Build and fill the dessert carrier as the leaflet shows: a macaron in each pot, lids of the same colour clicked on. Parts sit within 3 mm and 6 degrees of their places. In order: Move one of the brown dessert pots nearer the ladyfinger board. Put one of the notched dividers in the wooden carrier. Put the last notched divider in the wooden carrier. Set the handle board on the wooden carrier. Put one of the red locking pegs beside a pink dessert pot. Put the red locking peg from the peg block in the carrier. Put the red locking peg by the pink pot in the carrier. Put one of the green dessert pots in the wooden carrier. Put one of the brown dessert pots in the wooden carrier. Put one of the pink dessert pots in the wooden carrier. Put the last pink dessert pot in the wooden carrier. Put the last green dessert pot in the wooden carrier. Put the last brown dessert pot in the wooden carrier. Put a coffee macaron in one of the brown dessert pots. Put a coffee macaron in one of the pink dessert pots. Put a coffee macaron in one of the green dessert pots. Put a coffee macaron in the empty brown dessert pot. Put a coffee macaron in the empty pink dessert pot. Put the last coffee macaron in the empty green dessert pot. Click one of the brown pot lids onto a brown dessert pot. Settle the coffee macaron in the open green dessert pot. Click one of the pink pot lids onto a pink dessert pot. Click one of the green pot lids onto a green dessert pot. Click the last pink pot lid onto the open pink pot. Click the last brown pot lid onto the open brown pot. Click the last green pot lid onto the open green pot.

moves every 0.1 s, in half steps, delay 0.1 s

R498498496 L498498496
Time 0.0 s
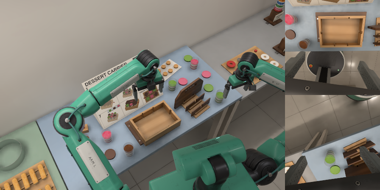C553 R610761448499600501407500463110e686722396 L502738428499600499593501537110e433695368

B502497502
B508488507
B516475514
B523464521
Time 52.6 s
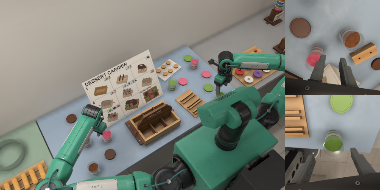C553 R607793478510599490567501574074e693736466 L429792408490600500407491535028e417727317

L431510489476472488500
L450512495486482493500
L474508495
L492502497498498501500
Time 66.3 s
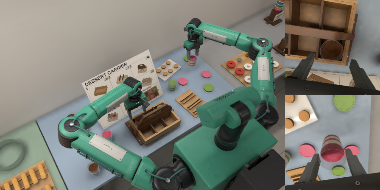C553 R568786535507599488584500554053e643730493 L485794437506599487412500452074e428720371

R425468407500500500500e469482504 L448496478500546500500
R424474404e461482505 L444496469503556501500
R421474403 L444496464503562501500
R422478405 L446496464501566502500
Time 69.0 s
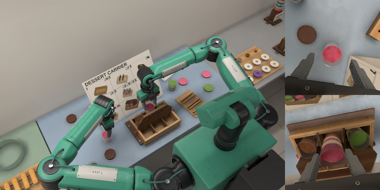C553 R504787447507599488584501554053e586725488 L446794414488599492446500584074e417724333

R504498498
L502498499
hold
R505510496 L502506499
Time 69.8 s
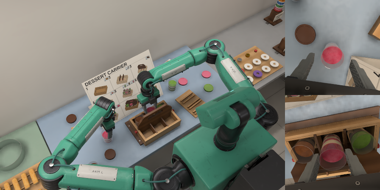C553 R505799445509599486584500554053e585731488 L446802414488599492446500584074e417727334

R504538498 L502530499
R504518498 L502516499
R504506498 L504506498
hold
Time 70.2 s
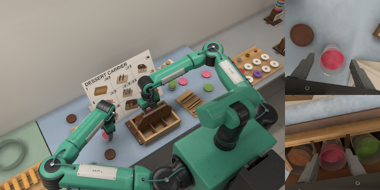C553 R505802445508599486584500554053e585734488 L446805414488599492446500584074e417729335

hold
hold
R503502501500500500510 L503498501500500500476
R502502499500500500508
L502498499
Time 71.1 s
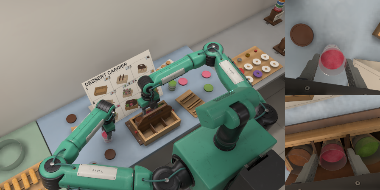C553 R505799446509599486584500554061e585733488 L446801414489599492446500584053e417727335

R512462513e512478504 L511414500500504500500e504466494
R524470531500490500500e525480507 L522400502500514500500
R538478556500476500500 L539394506501528502500
R547484573500460500500 L560402510499542503500
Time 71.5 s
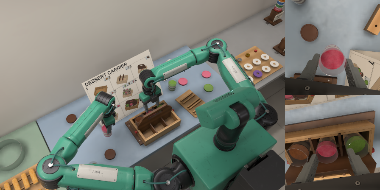C553 R510793454510599487577500563061e591729490 L452780415487599495459499591053e418719334

R551488583500446500500 L580414515498552501500
R551492583501438502500 L593430516500560500500
R549496577501438502500 L599446515500562500500e519462557
R547496573500438500500 L606456515500564500500e522462564
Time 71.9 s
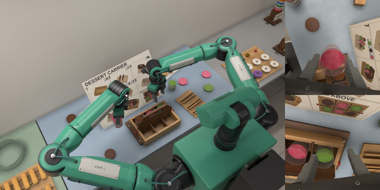C553 R519792470513599492547501588061e603729493 L469768418486599500497500600053e421711344

R545496572501438502500 L606464517500564500500e524468568
R546496574501436502500 L605466518500564500500e527472571
R547496578501436502500 L606466517499564498500e532474573
R547498578501440502500 L606472517499560498500
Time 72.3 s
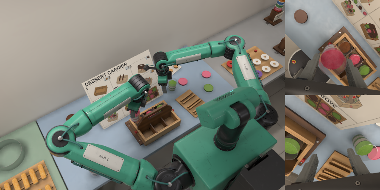C553 R529791486514599499502500600061e614729495 L491760422487599506543500590053e428704359

R549500577500446500500 L602484517500556500500
R543504567500458500500 L592502514500548500500
R531508550500474500500 L576524512500540500500
R516508528502488499500 L557548507501534497500e521520552
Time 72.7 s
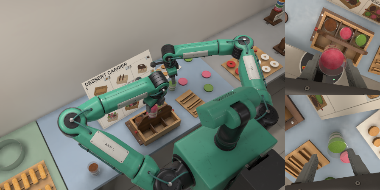C553 R538793501513599503471501596061e623730495 L510761426490599510573501568053e435702375

R506502508 L538572504501532497500
R500498500 L522586502500524500500
L511596500500512500500
L504584498502504499500
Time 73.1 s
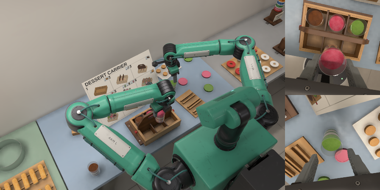C553 R538793502514599504469500595061e624730495 L516779427492599511584500555053e437712383

L501564497
R500498496 L501536497
hold
hold
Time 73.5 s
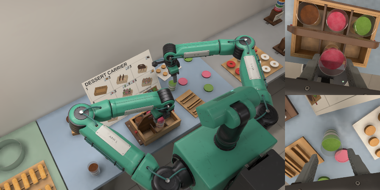C553 R538793502514599504470500595061e624730495 L517788427493599512584500554053e437718385

hold
L499498498
hold
R497498497 L497498497e498494494
hold
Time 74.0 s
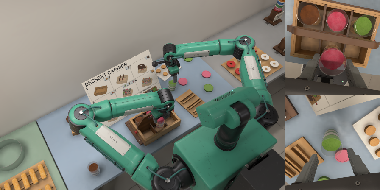C553 R538793502514599504470500595061e623730495 L516788427493599512584500554053e436717385

R498496496 L498498496
hold
hold
R503522497500500500513 L497520503
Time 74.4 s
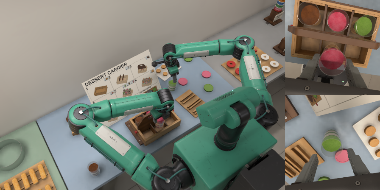C553 R538793502514599504470500595061e623730495 L516788426493599512584500554053e436717384

R502544495 L495540509500502500500
R501552497 L497556508
R501542497 L499560503
R501524497 L501548497
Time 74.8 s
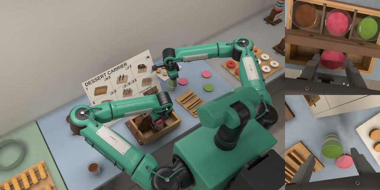C553 R538803502514599504470500595074e623735495 L515799428493599511584500554053e436724386

L500528496
R501496497501500502500 L500512496
hold
L501502497
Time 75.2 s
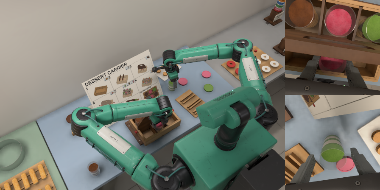C553 R538804502513599504470500595074e623736495 L515803428493599512584499554053e436726387

hold
R499498498500500500475 L501502497500500500521
hold
hold
hold
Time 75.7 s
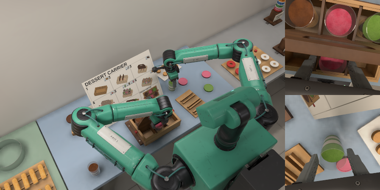C553 R538804502513599504470500595053e623736495 L515804428493599512584500554074e436727387

R501494497 L501494497
R501476497500500500495e496486500 L501476497
R499452498e497474499 L498460496
R499422498e501462497 L483458485
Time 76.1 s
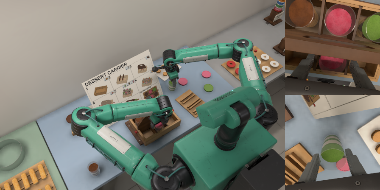C553 R538799502513599504470500595053e623732495 L515799428493599512584500554074e436724386

R500400496500498500500 L464466471
R496386484500486500500 L438472454
R490386471500472500500 L417478439e440492386
R484400455499464498500 L403484427e439500361
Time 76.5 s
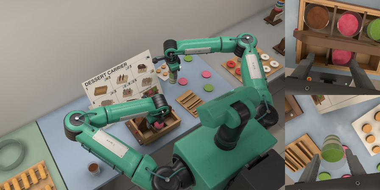C553 R537777499512599505460500592053e624722494 L503793419493599512584499554074e427721369

R478418440499462498500 L397488423e448506346
R470436422500456500500 L395490422e458514334
R466450406500448500500 L395488424e473520329
R462464392500442500500 L395488422e489528325
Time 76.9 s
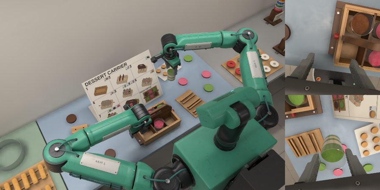C553 R532764486510599509436500577053e618715492 L484791405494599512585499553074e417724334

R460474387500438500500 L395490422e504534325
R461480384498436501500 L395490422e521540336
R462480386498436501500 L395490424499498503500
R460480387498436501500 L395490424
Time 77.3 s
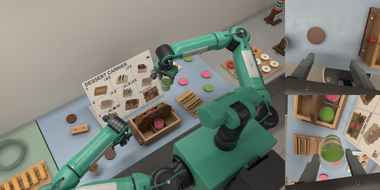C553 R523758462505599513408500540053e604711490 L461789389494599512584499554074e421732297

R460480387498434501500 L397494423499500503500
R462480386498436501500 L404502429
R463482388498440501500 L417514441e546534423
R464494396498446501500e422490463 L444524458e532526452
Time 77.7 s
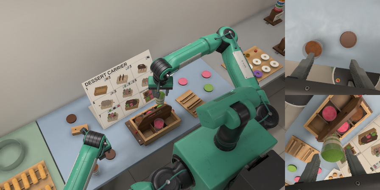C553 R513754434498599513401500487053e587708484 L438790372493599512584499554074e433740273

R464506407498454501500e425498464 L469528476e516516476
R469524424498462501500e434512471 L488518492
R472546442498468501500
R477568464501472502500 L503498501
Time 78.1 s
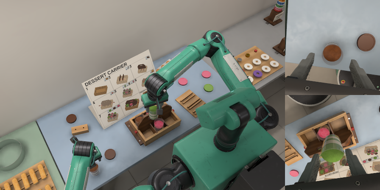C553 R506758418495599512408500460053e573710478 L434794369493599512584500554074e435742270

R482584482501474502500
R487594499500482500500
R491594510500492500500
R494576511
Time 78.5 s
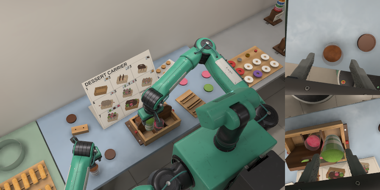C553 R502777416493599511416500446053e568722478 L434794369493599512584500554074e435742270

R497550508
R500524504
R503506501
hold
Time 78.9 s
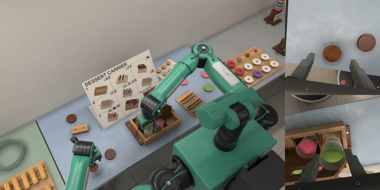C553 R501787417493599511416500446053e568726479 L434794369493599512584500554074e435742270

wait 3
R504498500 L504498498
L506496500
R504498500
hold
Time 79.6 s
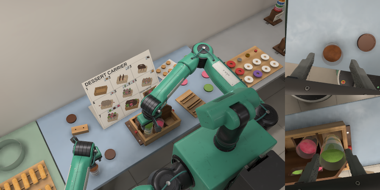C553 R501787417493599511416500446053e568726479 L434794369493599512584500554074e435742270

hold
hold
R502518504 L502502499
R500540506 L500504500
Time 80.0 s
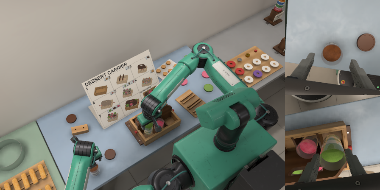C553 R501788418493599511416500446053e568727479 L434794369493599512584500554074e435742270

R500556506501500502500 L501502502
R501558502
R504546498
R504530498
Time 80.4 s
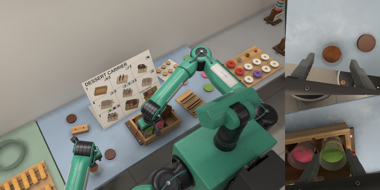C553 R501800419492599512416500446053e568733480 L434795369493599512584500554074e435742270

R502514499
hold
hold
L502522499
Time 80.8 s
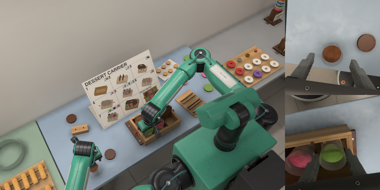C553 R501802419492599511416500446053e568735480 L434795369493599512584500554074e435742270

L504544498
L504548498
L502538499
R504498498 L502522499
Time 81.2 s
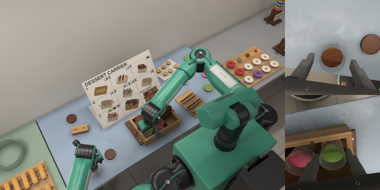C553 R501802419492599512416500446053e568735480 L434805369493599512584500554074e435742270

hold
hold
hold
R502498499500500500510 L502498499501500502476
R502498499500500500508
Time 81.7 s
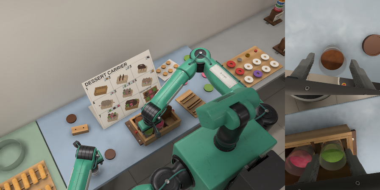C553 R501802419492599512416500446053e568735480 L434806369492599512584500554059e435742270

L502498499500500500500
hold
L504496498500500500494
hold
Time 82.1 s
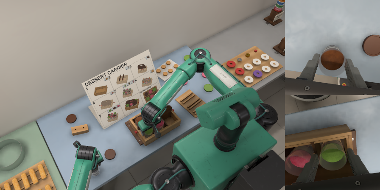C553 R501802419492599511416500446061e568735480 L434806369492599512584500554053e435742270

R502488499
R502468499
R506444498 L504486500
R510424492 L508468503
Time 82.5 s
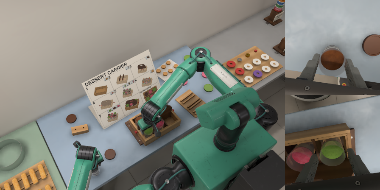C553 R501796418492599512416500446061e568731480 L434805369492599512584500554053e435742270

R514412486 L524452512
R516408481 L549444525
R519416492499502498500 L571444540
R522434512499504498500 L587452555
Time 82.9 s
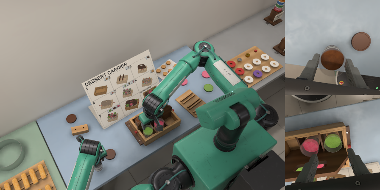C553 R504776416493599511415500447061e570721479 L445793375492599512584500554053e430739277

R528458542497506499500 L598460566
R536478572497508499500 L601464571499500498500e448446627
R541494594497510499500 L602466570e457440639
R541508606497510499500 L605468567e469442647
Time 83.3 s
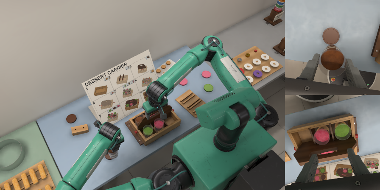C553 R510772429494599510413500451061e583720486 L463786388492599511584501554053e420729303

R539516611497512499500 L609470561e486440655
R538520614499514498500 L612470556e498440654
R539520611499514498500 L612472547e515442652
R539522611497514499500 L618474540
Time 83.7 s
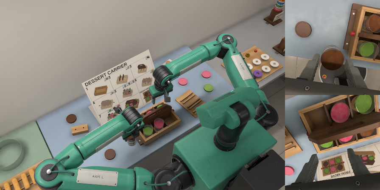C553 R519776457496600508408500461061e603725493 L489780402492599511584501554053e419716337

R539520611497514499500 L619474538
R540520613497514499500e568516509 L620474535e555452644
R537520612497514499500 L618474536e569452636
R537520612497516499500 L617474538499500498500e580456627
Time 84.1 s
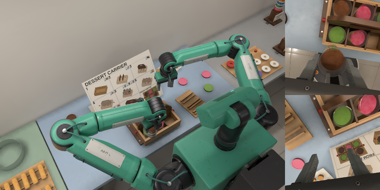C553 R526781479497600506405499470061e618729495 L511775409492599512584501554053e432704369

R538520614497516499500 L610480546e584468615
R539520611497514499500 L591492553e576484594
R537520610497514499500 L569506558
R534520609497514499500 L547522561
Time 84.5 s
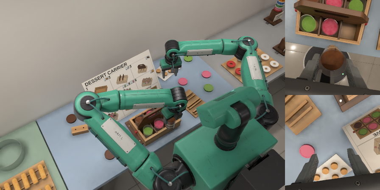C553 R536786507499600503402500482061e628732495 L533775421492599511584501554053e449700391

R534520609497514499500 L521540563
R534522609499512498500 L501554565
R533526607500510500500 L487556557
R533534606500510500500 L480546541
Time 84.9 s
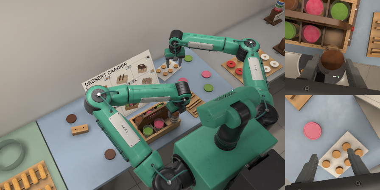C553 R542791528500600501401500489061e630736495 L534784433492599511584501554053e453707399

R529544592500510500500 L483530522
R522556569500506500500 L490512508
R513558547500504500500
R507552523
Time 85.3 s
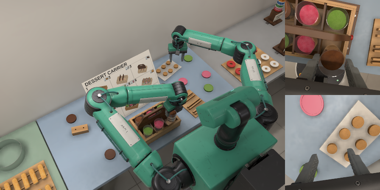C553 R548804546500600499400500495061e627741495 L532789436492599511584500554053e452710400

R500534506
R499514498
hold
hold
